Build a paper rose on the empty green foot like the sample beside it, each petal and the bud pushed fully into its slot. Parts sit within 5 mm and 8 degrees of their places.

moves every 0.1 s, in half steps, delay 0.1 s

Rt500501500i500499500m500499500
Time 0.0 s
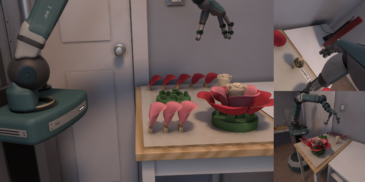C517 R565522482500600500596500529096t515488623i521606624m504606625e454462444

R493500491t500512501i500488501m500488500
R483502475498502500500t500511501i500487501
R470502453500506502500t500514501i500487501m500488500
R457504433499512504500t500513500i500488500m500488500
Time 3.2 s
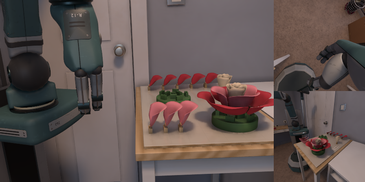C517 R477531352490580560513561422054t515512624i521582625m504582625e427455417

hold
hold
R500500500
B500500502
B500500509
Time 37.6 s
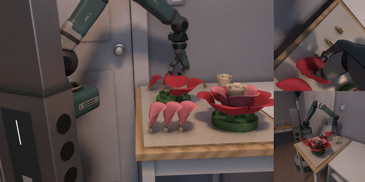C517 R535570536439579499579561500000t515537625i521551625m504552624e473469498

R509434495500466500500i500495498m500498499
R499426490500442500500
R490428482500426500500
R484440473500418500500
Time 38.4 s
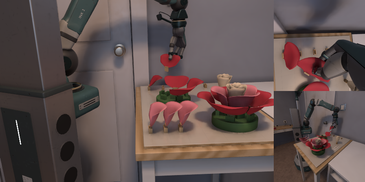C517 R533547526460580456554560559000t515540624i521551625m504553624e464462493

R466496457500416502500
R464502454500416500500
R462506452500416500500
R460510452500416502500
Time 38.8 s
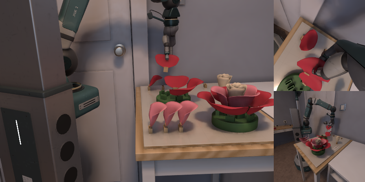C517 R527546517492580441511560579000t515540624i521551625m504553624e455458489

R461514450500416502500
R459520446500416500500
R460526444500418500500
R459532446500428502500
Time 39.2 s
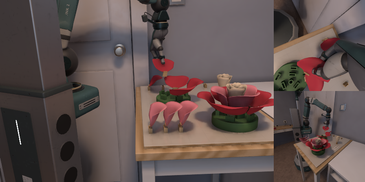C517 R520549506527580446465560572000t515540624i521551625m504553624e444454483

R465536450500440502500
R475536462500460500500
R483532477500478500500
R493520491
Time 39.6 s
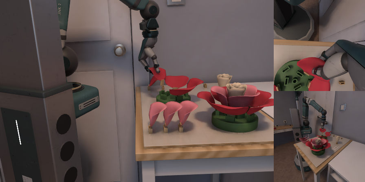C517 R514556497547580462438560550000t515540624i521551625m504553624e436453479

hold
hold
hold
hold
R506502503500504500500
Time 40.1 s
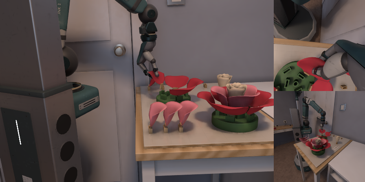C517 R513558496548580464436560548000t515540624i521551625m504553624e437453479

R509504505500508500500
R509508505500508500500
R504510503
R500512502
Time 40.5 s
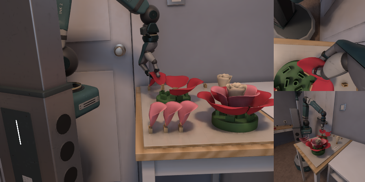C517 R514560496547580462438560551000t515540624i521551625m504553624e439453480

R498512500
R496516499
R492520497
R492526497
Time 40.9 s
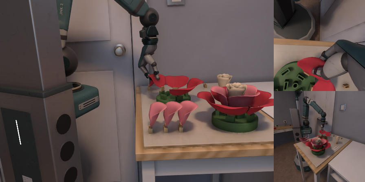C517 R514563496547580462439560551000t515540624i521551625m504553624e440453481

R492524499
R494518499
hold
Rt503511497
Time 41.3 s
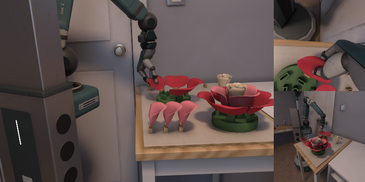C517 R512566496547580462439560551000t515539624i521551625m504551624e441454481

hold
Rt502508498i499496499
R502500498t501503499i500499500
R502498498t500499500i500501500m500501500
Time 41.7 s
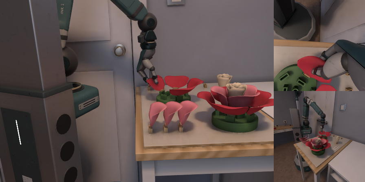C517 R512566496547580462439560551000t515539625i521551625m504551624e441454481

R498498500t500497500i500503500m500504500
R493500503t500495500i500505500m500506500
R487498508t500487500i500516500m500514501
R482494512t500490499i500514500
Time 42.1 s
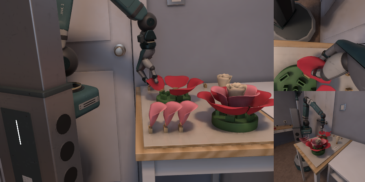C517 R511566497547580462439560551006t515535625i521555625m504556624e440454481

R477486517t500493500i500510500
R476478525500502500500
R491474537500520500500
R510476546500540500500m500501500
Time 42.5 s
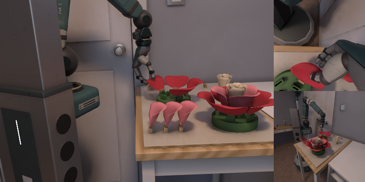C517 R507562501546580461440560552026t515526624i521567625m504567625e436453480

R523484550500560502500
R529492549500572502500
R530496545500578500500
R529498540500580498500
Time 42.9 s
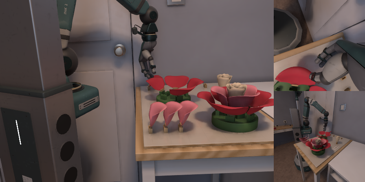C517 R511559510524580445467560573027t515526625i521567625m504567625e442454484

R527500536500582498500
R527502534500580500500
R528502532500580500500
R526502530500580498500
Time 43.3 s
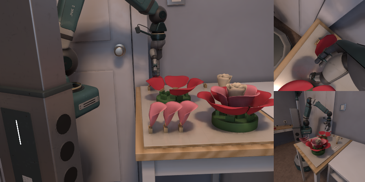C517 R515559518490580440512561579027t515526625i521567625m504567625e451457489

R524504528500580498500
R524506528500580500500
R524508530500580500500
R524508530500580498500
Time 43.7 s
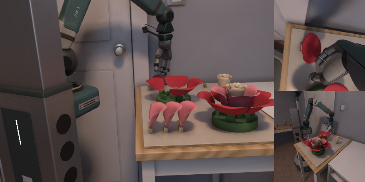C517 R519560524459579455553561559027t515526625i521567625m504567625e458459492

R524512530500580498500
R524514530500578498500
R520520529500570500500
R514524526500558500500
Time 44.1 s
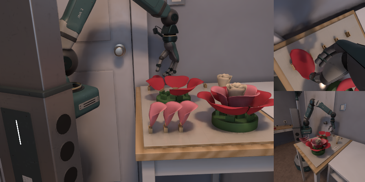C517 R524563531442580483577560522027t515526625i521567625m504567625e463462494

R507530519500542500500
R502530512500528498500
R501520506
R500508502500504500500
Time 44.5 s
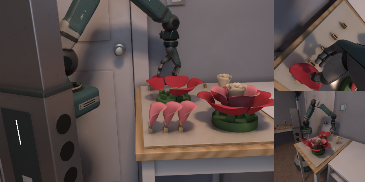C517 R525569536440580500580560500027t515526625i521567625m504567625e466464496

hold
hold
R490504501t500506500i500496501m500496501
R478508499
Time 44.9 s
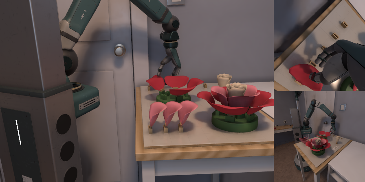C517 R525569536440580500580560500027t515526625i521567625m504567625e466464497

R472512500t500506500i500495500m500495500
R474512498500502500500t500505500i500493500m500494500
R480514499t500505500i500493500m500494500
R484512500t500505500i500493500m500495500
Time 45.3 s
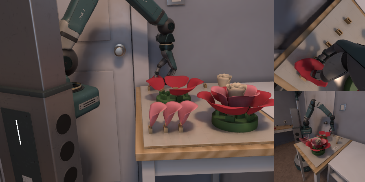C517 R520572536440580500580560499013t515533625i521560626m504561626e464463496

Rt500505500i500492500m500494500
R496502499t500502500i500493500m500494500
Rt500500499i500498499m500494500
Rt501507498i500495498m500499499
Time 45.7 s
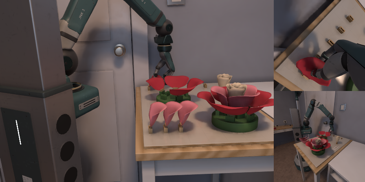C517 R518573536440580500580560499005t515534626i521554627m504554626e463463496

Rt501512496i499495498m500500498
Rt501515496i499493498m501500498
Ri499493498
R502498500
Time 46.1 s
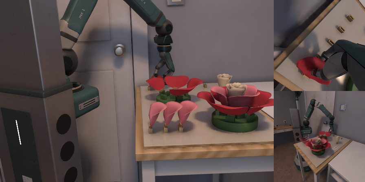C517 R518573536439580500580561499001t515536625i521551625m504552624e463463496

R504492501t502513496
R508482501
R512470502
R516458498502502498500
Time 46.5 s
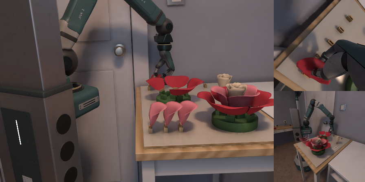C517 R518571536439579500579561499000t515536625i521550625m505552624e463463496

R520446487502514498500
R515436468500530498500
R508432443500554500500m500498500
R499438423500574500500
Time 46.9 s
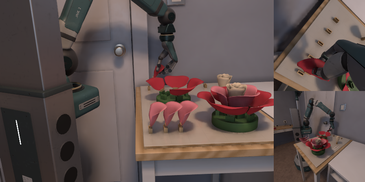C517 R521560532441580509579560488000t515539624i521550625m505553624e459460492

R494452416500584500500
R488462417500588500500
R487472421500588502500
R485478423500588502500t501510497m500497499
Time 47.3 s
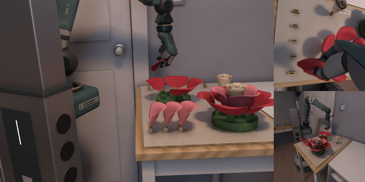C517 R520550516457580541558560445000t515539624i521550625m505552624e448455483

R484484427500586500500
R482486429500586500500
R482490431500586500500
R482492429500588502500
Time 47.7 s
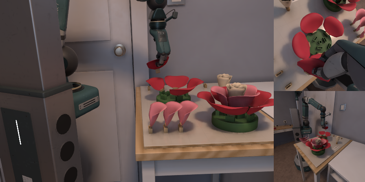C517 R518546502489580559516560422000t515539624i521551626m505552625e436453478

R480498428500588502500
R480502426500588502500
R479512424500586500500
R479522422500584500500m500497498
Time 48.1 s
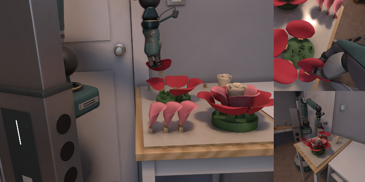C517 R515546487525580555467560427000t515539624i521551626m505552625e427453476

R482538429500574500500
R486550441500560500500
R491550464500538500500
R496542483500518502500
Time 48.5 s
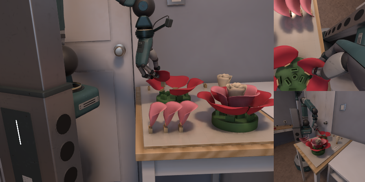C517 R513554472548580537437560451000t515539624i521551626m505552624e425453477

R499526496
hold
hold
hold
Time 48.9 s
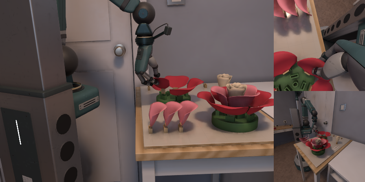C517 R512559471549580535434560454000t515539624i521551626m505552624e428453476

R499502506500506500500
R498504512500510500500t501510497i500495498m500496498
R499506510500508500500
R499508504
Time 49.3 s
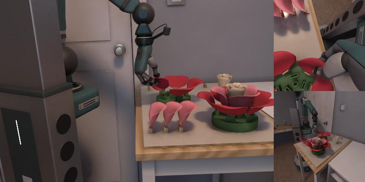C517 R512559473551580532433560457000t515539624i521551626m504552624e428453476

R500510500
R500512500
R500512498
R499510494
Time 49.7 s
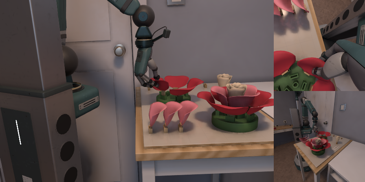C517 R512561473551580532432560457000t515539624i522551625m504552624e430453476

R497508492
R497508492
R499512494
R499514496
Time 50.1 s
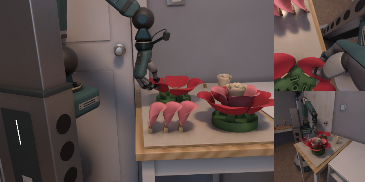C517 R512563471551580532432560457000t514539625i522551625m504551624e431453476

R498516498
R498516498
R498512498
hold
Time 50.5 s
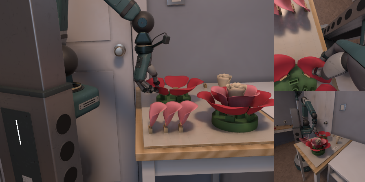C517 R512566471551580532433560457000t514538625i522550625m504550623e433453476

Rt502511496i499497499m500498499
hold
Rt502509497m500500499
R502500500t501503499i500498499m500501500
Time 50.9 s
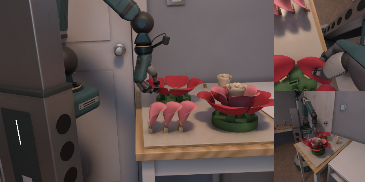C517 R512566471551580532433560457000t514537625i521551626m504549623e433453476

R500496500t500499500i501500499
R499498496t500498500i501503500m500503501
R495500491t500496500i500505500m500505501
R490496488t501489500i501515500m500513502
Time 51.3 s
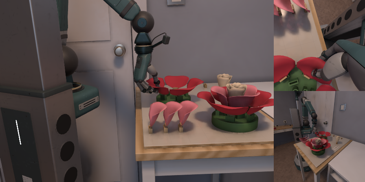C517 R511566470551580532432560457003t514534625i522553625m504551623e432453476

R482490487i499514500m500513502
R474486484t501495499i500510500
R471482478500498500500i499503500
R490476460500486500500m500502500
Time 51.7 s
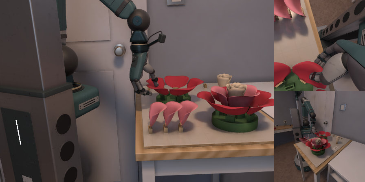C517 R507564467551580532432560457025t515526624i521566625m504565625e428453476

R514470441500472500500t500501500
R539474427500450500500
R548478422500430500500
R549482424500420500500
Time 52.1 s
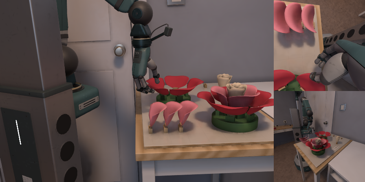C517 R510558455541580544446560441024t515527624i521566625m504566625e429453476

R548486430500420500500
R546490436500420498500
R545492440500420498500
R544492444500420498500
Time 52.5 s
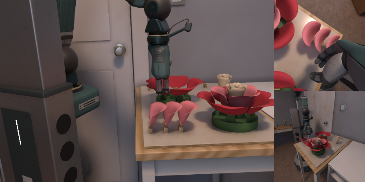C517 R519555441510580560486560421024t515527624i521566625m504566625e442454470

R544494444500420498500
R544496444500418498500
R544496444500418498500
R547500440500420500500
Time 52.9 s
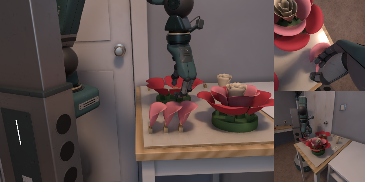C517 R526554429476580555532560427024t515527624i521566625m504566625e455458461

R547504438500424498500
R545510438500432498500
R541516443500446498500
R528526460500466500500
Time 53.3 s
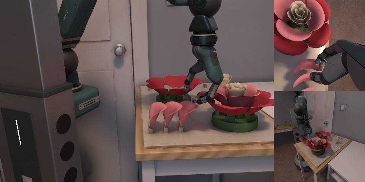C517 R535555416452580536564560452024t515527624i521566625m504566625e467466453

R514530476500482500500
R503520490
hold
hold
